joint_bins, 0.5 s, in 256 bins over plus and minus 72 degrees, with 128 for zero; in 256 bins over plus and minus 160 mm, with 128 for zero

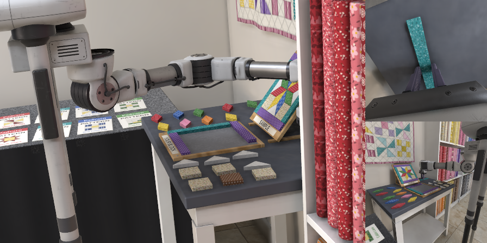R joints -30 88 89 75 92 90 48, 849 -85 22, 0 0 -100, -100 6 0, 27. Torso joints 574. Base. Camera 178 -1639 619, 17 94 -28, 97 -20 -9

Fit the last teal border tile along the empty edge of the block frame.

124 133 124 138 124 133 114 53 128 128 128 128
